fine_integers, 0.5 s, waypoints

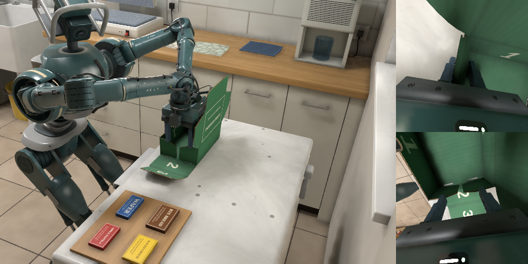R 507 -89 82, 0 0 -100, 100 -2 0, 72. L 537 116 30, 55 -1 -84, -3 -100 0, 30. Base. Camera 959 -1081 748, -32 81 -50, 92 39 5
50675,-8867,8175,22438,21930,15,7158,53676,11578,2986,30049,-406,8948,2974,0,0,0

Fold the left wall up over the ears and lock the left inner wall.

50597,-8902,7590,22390,21952,-156,6568,53750,12396,3522,30058,-381,9095,834,-47,26,3
